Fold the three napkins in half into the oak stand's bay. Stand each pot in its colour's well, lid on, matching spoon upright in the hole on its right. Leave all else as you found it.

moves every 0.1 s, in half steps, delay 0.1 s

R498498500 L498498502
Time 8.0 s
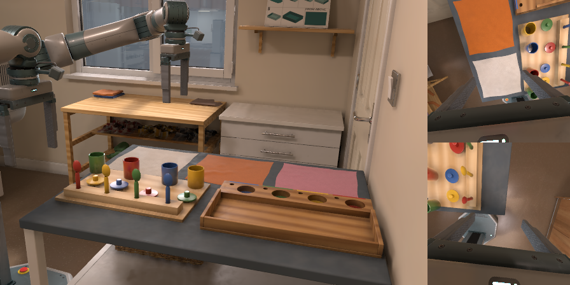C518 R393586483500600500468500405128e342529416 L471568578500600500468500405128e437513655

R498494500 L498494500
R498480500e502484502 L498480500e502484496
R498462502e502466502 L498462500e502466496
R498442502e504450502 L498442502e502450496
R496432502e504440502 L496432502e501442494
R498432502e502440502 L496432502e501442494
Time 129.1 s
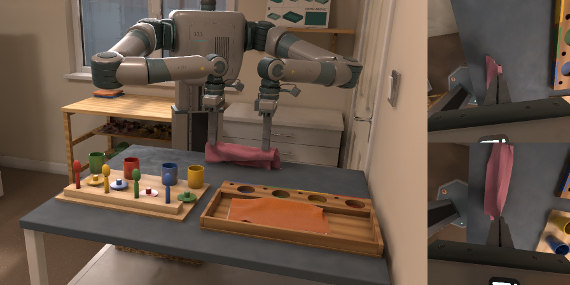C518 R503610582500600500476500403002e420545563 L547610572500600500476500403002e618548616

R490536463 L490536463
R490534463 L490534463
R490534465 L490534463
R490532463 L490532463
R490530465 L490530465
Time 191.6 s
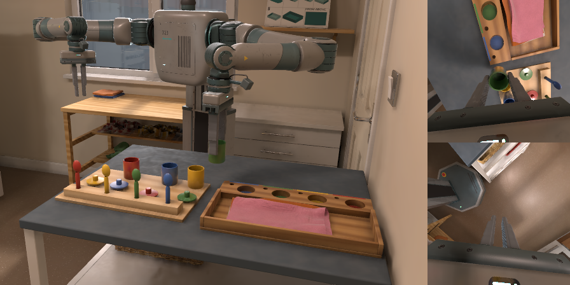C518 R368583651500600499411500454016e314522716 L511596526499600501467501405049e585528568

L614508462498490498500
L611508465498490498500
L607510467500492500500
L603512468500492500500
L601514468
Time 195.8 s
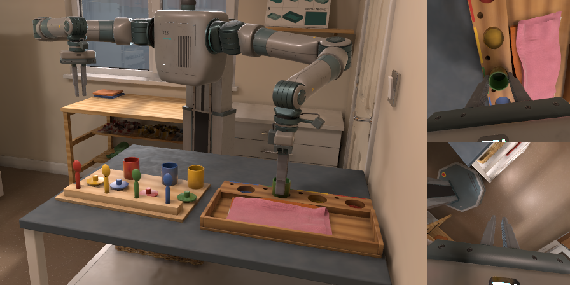C518 R368583651500600500411500454016e314522716 L552617512500600500476500403072e598529580

hold
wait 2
L498474502
L494450503
L485430506
L471428511
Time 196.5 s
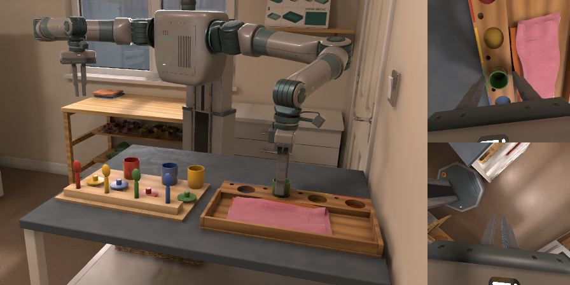C518 R368583651500600500411500454016e314522716 L551614512500600500476500403074e599528581

L448434518500502500500
L426442525e481492478
L409458529500504500500
L401474532500504500500
L399486534500506500500
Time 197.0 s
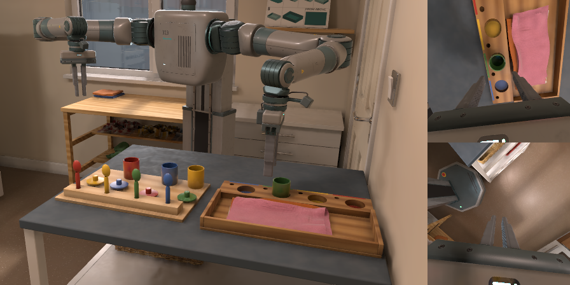C518 R368583651500600500411500454016e314522716 L541603515500600500475500403074e597526579

L397494534500506500500
L392496537500506500500
L388498538500506500500
L384498538500508500500
L380498539500508502500e432510450
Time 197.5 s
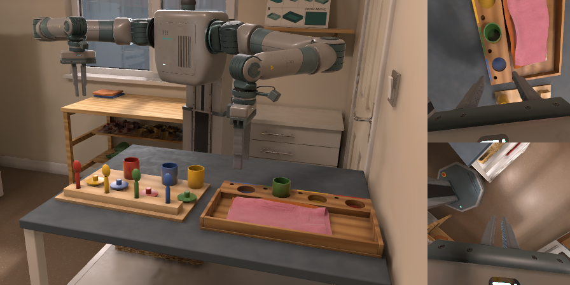C518 R368583651500600500411500454016e314522716 L519602522500600500471500404074e587529570

L378496539500508502500
L376496539500508502500
L376496539500508500500
L374498539500508500500
L374498539500508500500
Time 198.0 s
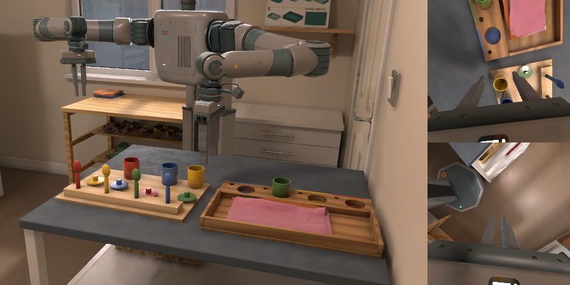C518 R368583651500600500411500454016e314522716 L495602529500600500466500406074e572531560

L376498539500508500500
L378496539500508500500e396510458
L379496537500508502500e395506462
L381498534
L383500534500506502500
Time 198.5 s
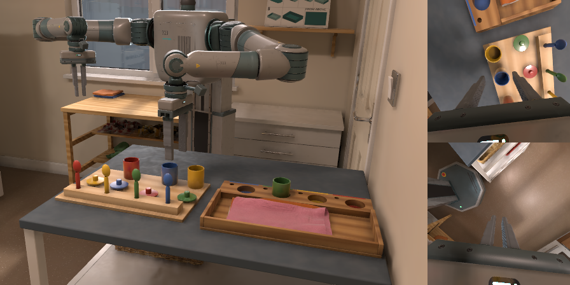C518 R368583651500600500411500454016e314522716 L471602536500600500461500408074e553533552

L383506534500506500500
L385510534500506500500
L393516531500506500500
L407524527
L426538523
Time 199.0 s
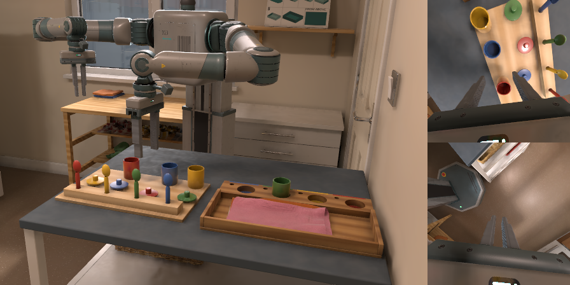C518 R368583651500600500411500454016e314522716 L451603541500600501458501409074e535536549

L446552517498502502500e444528501
L467564510e462528503
L483568506e478532505
L493552505
hold
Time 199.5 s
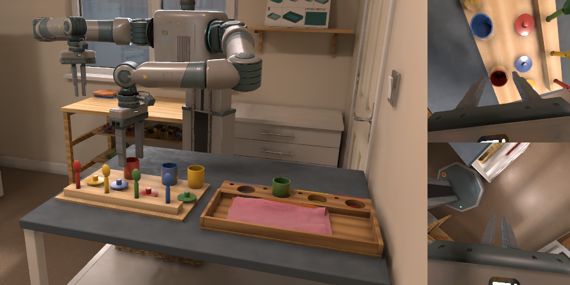C518 R368583651500600499411500454016e314522716 L440614544500600500456500410074e524542549

hold
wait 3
L502498500
hold
L504498498
hold
